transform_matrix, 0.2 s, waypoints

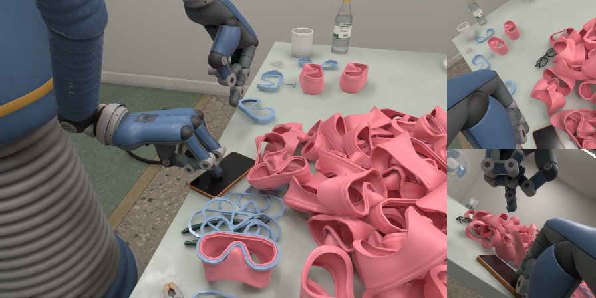R 591 -1 26, 61 6 -79, 79 5 61, 0, tips 37 69 129, 32 75 198, 11 70 120, -18 65 107. L 602 110 157, 4 -36 -93, -28 -90 33, 0, tips 37 -70 129, 32 -77 199, 11 -70 120, -18 -65 106. Camera 817 -658 537, -25 80 -55, 96 28 -2
right matrix: -0.078 0.790 0.608 0.591 0.997 0.055 0.057 -0.001 0.012 0.611 -0.792 0.026; gripper: 0.000; thumb: 0.037 0.069 0.129; index: 0.032 0.075 0.198; middle: 0.011 0.070 0.120; ring: -0.018 0.065 0.107
left matrix: 0.960 -0.279 0.040 0.602 -0.246 -0.900 -0.359 0.110 0.136 0.334 -0.933 0.157; gripper: 0.000; thumb: 0.037 -0.070 0.129; index: 0.032 -0.077 0.199; middle: 0.011 -0.070 0.120; ring: -0.018 -0.065 0.106

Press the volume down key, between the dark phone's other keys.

right matrix: -0.079 0.792 0.606 0.596 0.997 0.057 0.055 0.002 0.008 0.608 -0.794 0.021; thumb: 0.037 0.071 0.129; index: 0.031 0.079 0.198; middle: 0.010 0.070 0.120; ring: -0.018 0.064 0.106
left matrix: 0.958 -0.280 0.056 0.594 -0.229 -0.871 -0.435 0.151 0.170 0.404 -0.899 0.172; thumb: 0.037 -0.071 0.129
